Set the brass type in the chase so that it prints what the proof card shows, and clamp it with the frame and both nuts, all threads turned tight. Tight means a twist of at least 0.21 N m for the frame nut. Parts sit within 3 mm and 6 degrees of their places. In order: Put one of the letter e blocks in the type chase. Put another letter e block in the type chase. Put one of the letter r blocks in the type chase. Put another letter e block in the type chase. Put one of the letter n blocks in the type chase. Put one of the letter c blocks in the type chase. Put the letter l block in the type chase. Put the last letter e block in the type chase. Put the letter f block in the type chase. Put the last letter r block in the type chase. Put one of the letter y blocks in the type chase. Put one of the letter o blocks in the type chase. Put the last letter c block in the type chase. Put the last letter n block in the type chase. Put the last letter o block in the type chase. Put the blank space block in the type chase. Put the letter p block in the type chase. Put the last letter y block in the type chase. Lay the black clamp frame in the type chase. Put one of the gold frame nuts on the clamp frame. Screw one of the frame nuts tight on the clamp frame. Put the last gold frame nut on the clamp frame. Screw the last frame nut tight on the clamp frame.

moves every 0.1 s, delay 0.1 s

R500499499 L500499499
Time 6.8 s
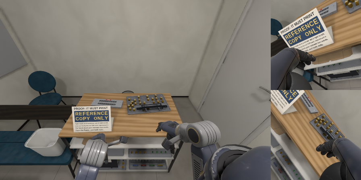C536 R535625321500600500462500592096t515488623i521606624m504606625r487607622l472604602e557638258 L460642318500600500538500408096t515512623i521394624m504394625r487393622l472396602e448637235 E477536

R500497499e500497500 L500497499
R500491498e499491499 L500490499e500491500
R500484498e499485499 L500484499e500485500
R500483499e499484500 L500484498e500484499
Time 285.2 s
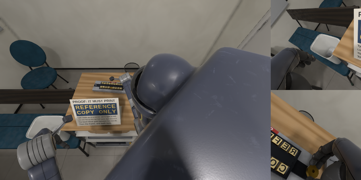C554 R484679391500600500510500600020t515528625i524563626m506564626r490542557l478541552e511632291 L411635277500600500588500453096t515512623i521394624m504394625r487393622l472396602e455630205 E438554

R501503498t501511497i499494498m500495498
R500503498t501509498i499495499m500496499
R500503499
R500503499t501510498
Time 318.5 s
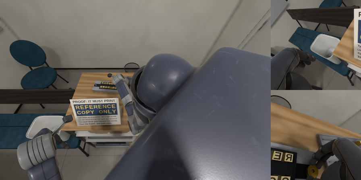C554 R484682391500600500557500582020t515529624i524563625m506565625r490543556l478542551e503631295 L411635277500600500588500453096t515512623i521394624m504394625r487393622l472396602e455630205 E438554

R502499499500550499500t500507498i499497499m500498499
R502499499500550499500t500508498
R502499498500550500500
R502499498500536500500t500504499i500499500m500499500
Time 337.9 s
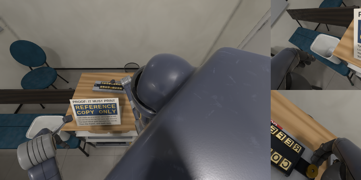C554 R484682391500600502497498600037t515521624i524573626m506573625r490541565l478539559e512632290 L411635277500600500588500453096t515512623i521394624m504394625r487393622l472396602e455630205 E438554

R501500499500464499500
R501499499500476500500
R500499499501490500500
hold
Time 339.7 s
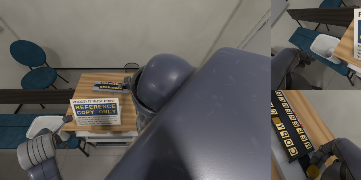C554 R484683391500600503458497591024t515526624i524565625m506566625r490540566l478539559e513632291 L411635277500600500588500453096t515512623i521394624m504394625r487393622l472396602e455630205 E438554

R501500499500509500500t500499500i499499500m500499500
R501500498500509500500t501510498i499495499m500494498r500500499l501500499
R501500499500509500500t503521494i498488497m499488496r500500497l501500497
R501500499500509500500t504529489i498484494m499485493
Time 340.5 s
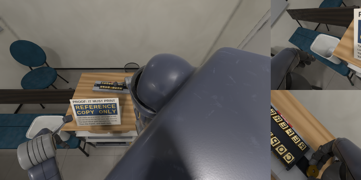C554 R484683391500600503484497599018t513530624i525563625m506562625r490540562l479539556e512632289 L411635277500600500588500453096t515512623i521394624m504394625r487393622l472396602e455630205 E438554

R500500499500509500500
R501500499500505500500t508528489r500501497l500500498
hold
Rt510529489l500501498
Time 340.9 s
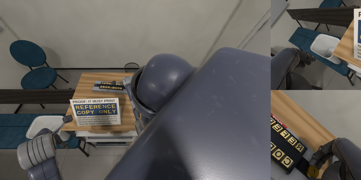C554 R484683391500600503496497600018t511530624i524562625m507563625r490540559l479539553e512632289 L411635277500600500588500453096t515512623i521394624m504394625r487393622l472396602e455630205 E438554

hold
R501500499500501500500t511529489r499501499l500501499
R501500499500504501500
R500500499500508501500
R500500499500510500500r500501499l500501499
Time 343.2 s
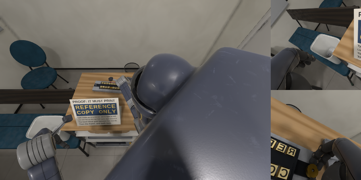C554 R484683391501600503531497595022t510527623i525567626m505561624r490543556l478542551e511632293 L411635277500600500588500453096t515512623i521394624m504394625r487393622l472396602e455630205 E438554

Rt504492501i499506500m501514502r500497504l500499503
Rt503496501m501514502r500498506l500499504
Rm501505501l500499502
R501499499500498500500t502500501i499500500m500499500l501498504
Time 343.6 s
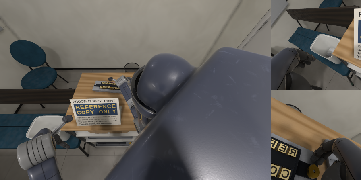C554 R484683391500600503530497595040t513520624i525573626m506577626r490540561l478541555e511632293 L411635277500600500588500453096t515512623i521394624m504394625r487393622l472396602e455630205 E438554

R501498498500484500500m500496500r500500502l501499504
R500498498500468500500r500500502
R501498499500462499500r500500502
R501499499501462499500r500500502l500500501
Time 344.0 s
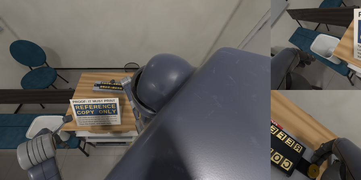C554 R484683391500600502499498600038t515520625i524573626m506573626r490540564l479539559e512632290 L411635277500600500588500453096t515512623i521394624m504394625r487393622l472396602e455630205 E438554

R501499499501471500500
R501499500501486500500
hold
hold
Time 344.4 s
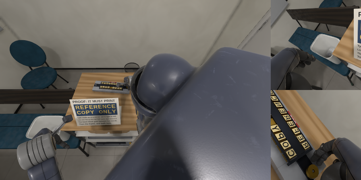C554 R484683391500600503465497594038t515520625i524573626m506573626r490540566l479539560e513632290 L411635277500600500588500453096t515512623i521394624m504394625r487393622l472396602e455630205 E438554

hold
R501499498t500507500i500494500m500495500
R501499498500501500500
R500499499500504500500t500507500i500494500m500494500
R500499499500507500500t500506500i500498500m500494500
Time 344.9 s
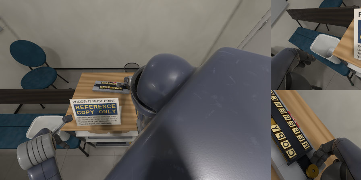C554 R484683391500600503466497594030t515525625i524570626m506570626r490540566l479539560e513632290 L411635277500600500588500453096t515512623i521394624m504394625r487393622l472396602e455630205 E438554

R500499498500509500500t500506500m500494500
R500499498500509500500t500501499i500500499m500494499
R500500499500509500500t500504499i500497499m500498499
R500500499500509501500t502514496i499492498m500493497r500500499l500500499
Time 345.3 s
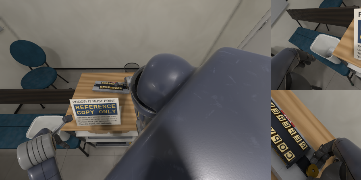C554 R484683391500600503478497597023t514528625i524568626m506565626r490540566l479539560e513632289 L411635277500600500588500453096t515512623i521394624m504394625r487393622l472396602e455630205 E438554

R500499499500509501500t503526492i499487497m499489495r500500497l501500497
R500499499500509500500t505532487i498484495m499485493
R500499499500509500500r500500497
R500499499500509500500t507531488m499484493r500500497l501500498
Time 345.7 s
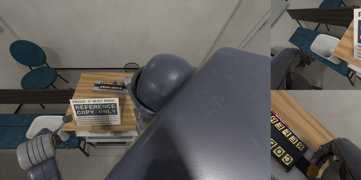C554 R484683391500600503493497600020t512530624i524565625m506565626r490540563l479539557e512632289 L411635277500600500588500453096t515512623i521394624m504394625r487393622l472396602e455630205 E438554

R500499499500509500500t508530488l500500498
R500499499500509500500t509530488m499483492r500500497l500500498
R500499499500509500500t510530488m500483492l500500498
R500499499500509500500t511530488r500501497l500501498
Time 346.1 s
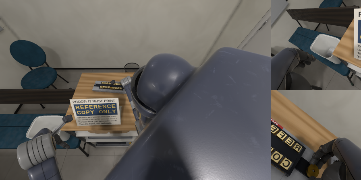C554 R484683391500600504507496600019t510531624i524564625m505565626r490540560l479539555e512632290 L411635277500600500588500453096t515512623i521394624m504394625r487393622l472396602e455630205 E438554

hold
R500499499499502500500
Rt513530487i498488496m499482491r499501498l500501498
hold
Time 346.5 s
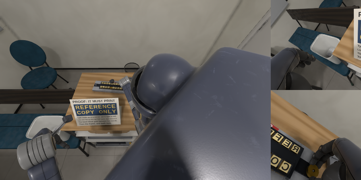C554 R484683391500600503513497599018t510531624i524563625m506565626r490541558l479540553e512632290 L411635277500600500588500453096t515512623i521394624m504394625r487393622l472396602e455630205 E438554

hold
R500499499500504501500t514530488i497488496r500502499l500501499
R500499499500508501500
R500499499500510500500t515530488
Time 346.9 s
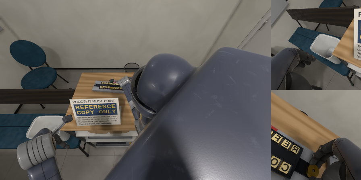C554 R484683391500600504519496598019t510531624i524563625m507566626r490543555l478542551e511632291 L411635277500600500588500453096t515512623i521394624m504394625r487393622l472396602e455630205 E438554

R500499499500510500500
R500499499499510500500t517531487m498480491
R501499500499511500500
R501499499500511501500t520531487m497479490e500498509
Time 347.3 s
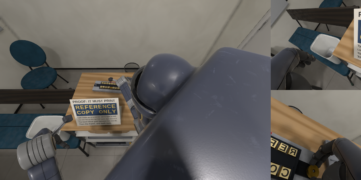C554 R484683391500600504532496595019t507531624i524562625m508567626r490543555l478542551e510632293 L411635277500600500588500453096t515512623i521394624m504394625r487393622l472396602e455630205 E438554

R501499499500511501500
R501499499499511500500t522531487
R500499499499510500500
R497499499500506501500
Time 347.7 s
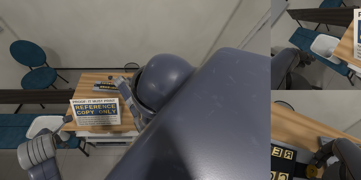C554 R485684390501600503545497589011t512533624i523564625m505553620r490543555l478542551e510631295 L411635277500600500588500453096t515512623i521394624m504394625r487393622l472396602e455630205 E438554

Ri497483494m501500501
Ri497480493m501509506
hold
Rt512521492i498484495m500507505
Rt504507498i499494498m500502501
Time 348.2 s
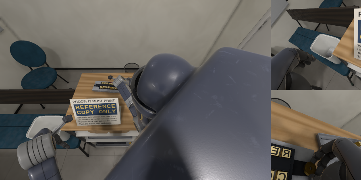C554 R485683390501600503547497588008t513534623i523566625m505548618r490543555l478542551e510631296 L411635277500600500588500453096t515512623i521394624m504394625r487393622l472396602e454630206 E438554

Rt500499500i500501500m500500499
Rt500498500i500502500m500502500
Rt501498500i500504500m500504501
Rt502497500i500505500m500506502
Rt503489500i500508500m500518507r500498504l501498504
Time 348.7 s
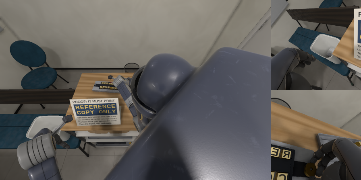C554 R485684390501600503548497588013t511530624i523569625m505547615r490543555l478542551e510631296 L411635277500600500588500453096t515512623i521394624m504394625r487393622l472396602e454630205 E438554

Rt504488500i500505500m501523509l500499503
Rt503490500i500501500m502529510r500498507l501498506
Rt501497501m502531508r500500504l500499503
R499501501500497500500t500501501m501511503r500500502
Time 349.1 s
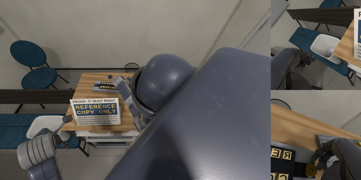C554 R484683391500600504547497588037t515519624i523575625m506568623r490541560l478540554e510631296 L411635277500600500588500453096t515512623i521394624m504394625r487393622l472396602e455630206 E438554

R501498498500481499500i500499500m500498500r500500502l500500502
R502497496499465499500m500491499
R501498497500460499500t500501500r500500502
R501499499501462499500r500500502l501500501
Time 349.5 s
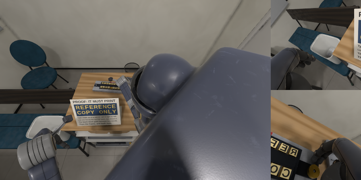C554 R484683391500600502521498598040t515520625i523573625m507576626r490541564l478539558e512632291 L411635277500600500588500453096t515512623i521394624m504394625r487393622l472396602e455630205 E438554

R501500500501474499500l501500501
R500499500501489500500
R500499499r500499501l500500501 L500500499
hold
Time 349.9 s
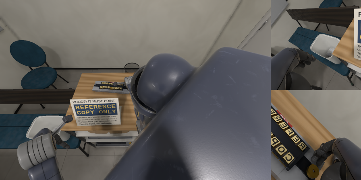C554 R484683391500600503482497598038t515520625i523573625m507573625r490541565l479539559e513632289 L411635277500600500588500453096t515512623i521394624m504394625r487393622l472396602e455630205 E438554

hold
hold
Rt500506500i500495500m500495500
hold
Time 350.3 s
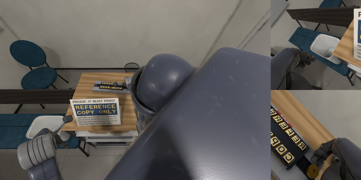C554 R484683391500600504482497598036t515521625i523572625m507572625r490540566l479539560e513632289 L411635277500600500588500453096t515512623i521394624m504394625r487393622l472396602e455630205 E438554

R500499499499504500500t500506500i500495500m500495500
R500499499500508500500t500505500i500495500m500495500
R500499499500509500500t500505500i500495500m500495500
R500499499500509501500t500500499i500495500m500495500
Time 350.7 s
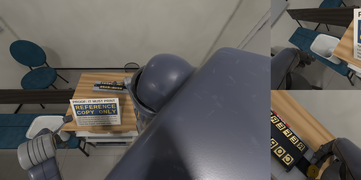C554 R484683391500600503490497599024t515527625i524566626m507566625r490540566l479539560e513632289 L411635277500600500588500453096t515512623i521394624m504394625r487393622l472396602e455630205 E438554

R501499499500509501500t501502499i500499500m499500500
R500500499500509500500t502513496i499495498m499496498r500500499l500500499
R500500499500509500500t503523493i499492497m499492496r500500497l500500497
R500499499500509500500i499491497l501500497
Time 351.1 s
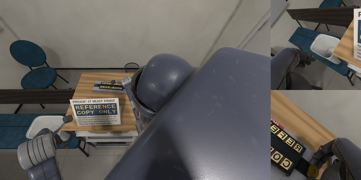C554 R484683391500600503504497600021t514528624i523564625m506564625r490540566l478539559e513632290 L411635277500600500588500453096t515512623i521394624m504394625r487393622l472396602e455630205 E438554

R501499499500509500500t503523493i499490497m500491497r500500497
R501499500500509500500t503520494r500500497l501501498
R501499500500509500500i498491497m500491497l501500498
R501499500500509500500t504522493i498491497m499490496r500500497l500500498
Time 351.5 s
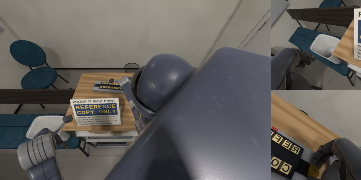C554 R484683391500600503518497598019t513529624i524563625m507564625r490540562l479540556e512632291 L411635277500600500588500453096t515512623i521394624m504394625r487393622l472396602e455630205 E438554

R501499499500509500500t505525491i498491497m499489495r500500497l500500498
R502499499500508500500t506528490i498489497m499487495l500500498
R502499499500505500500r500501497l500501498
Rt506527490l500501498
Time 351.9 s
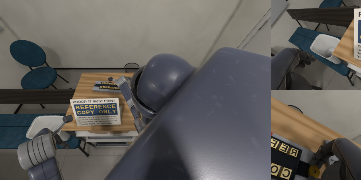C554 R484683391500600503529497596018t513530624i524562625m506565625r490540559l479540553e511632293 L411635277500600500588500453096t515512623i521394624m504394625r487393622l472396602e455630205 E438554

R502499499500501500500i498490496m499486494
hold
Rr499501499l500501499
R503499499500501500500
R503499499500504500500
R503499499500508500500r500502500
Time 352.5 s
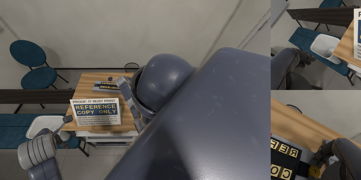C554 R484683391500600503531497595018t513530624i524561625m506565625r490541556l478542551e511632293 L411635277500600500588500453096t515512623i521394624m504394625r487393622l472396602e455630205 E438554

R503499499500510500500e501499507
R503499499500510500500
R503499499500510500500
R503499499500510500500
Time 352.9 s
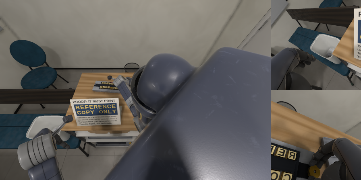C554 R484683391500600503542497591018t512530624i524561625m506565625r490543556l478542551e511631295 L411635277500600500588500453096t515512623i521394624m504394625r487393622l472396602e455630205 E438554

R503499499500510501500
R503499499500510500500t509527490r500500499
R503499499500510500500
R503499499500509500500
